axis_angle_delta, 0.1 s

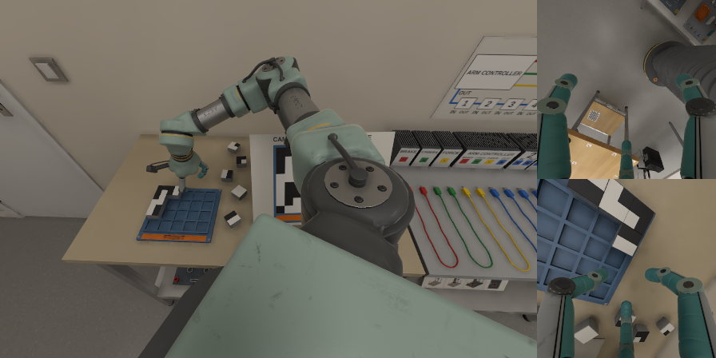R 531 -367 89, 26 -9 -96, 40 -90 19, 60, tips 0 -38 147, 33 19 146, -33 19 147. L 354 384 407, 0 0 -100, 0 -100 0, 142, tips 0 82 147, 71 -41 147, -71 -41 147. Base. Head -62 50. Camera 62 -67 670, 30 -56 -77, -88 -48 0

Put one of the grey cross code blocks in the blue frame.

right position: -4.2 -5.8 0.4; rotation: 0.28 0.94 0.21 8.5; gripper: 6.0; thumb: 0.0 0.0 0.0; index: -0.1 -0.1 0.1; middle: 0.0 0.0 0.0
left position: 0.0 0.0 0.0; rotation: 0.51 -0.86 -0.04 0.1
base: 0.0 0.0 0.0
